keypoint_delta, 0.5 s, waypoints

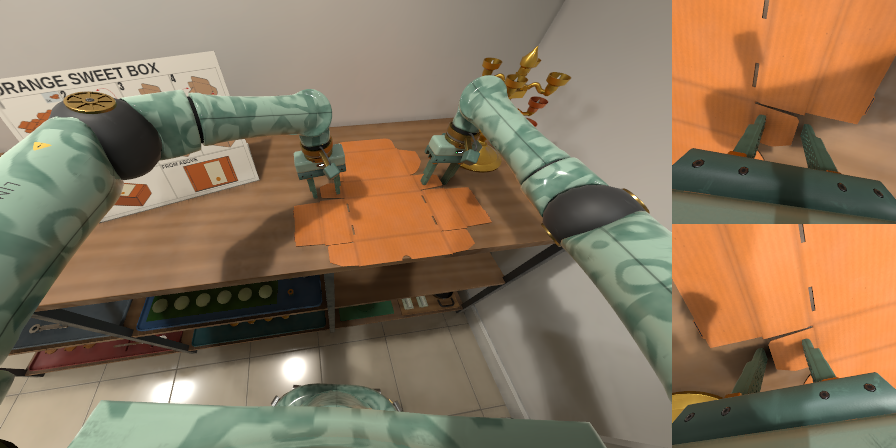R 274 429 463, -9 100 -2, -99 -10 -13, 50. L -26 428 419, 11 99 1, -98 11 -16, 50. Base. Head 2 54. Camera 444, 0 81 59, 100 0 0

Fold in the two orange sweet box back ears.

R492498499490500500499498501 L508498500506501502505497502 B500500499 E500500
